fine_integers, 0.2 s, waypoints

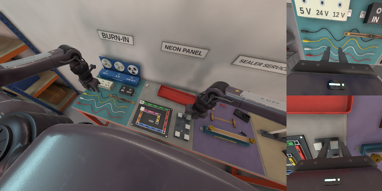R 441 -183 860, 0 0 -100, 3 -100 0, 42. L 375 479 923, 0 0 -100, 3 -100 0, 26. Base. Camera 121 26 1475, 51 19 -84, 35 -94 0
44112,-18314,85973,31402,393,-8,4174,37487,47863,92303,31406,471,9,2603,0,0,0

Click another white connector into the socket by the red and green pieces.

44031,-18297,85618,31379,449,5,1674,37498,47831,92311,31449,482,-233,2604,18,20,-1
